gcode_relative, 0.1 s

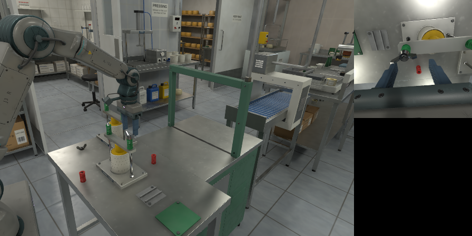R 552 172 240, 1 1 -100, -16 99 1, 62. Base. Camera 195 -613 663, 56 73 -40, 81 -59 4

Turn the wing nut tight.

G91 G1 X0.0 Y0.0 Z0.0 A0.0 B0.0 C0.0 S62.7
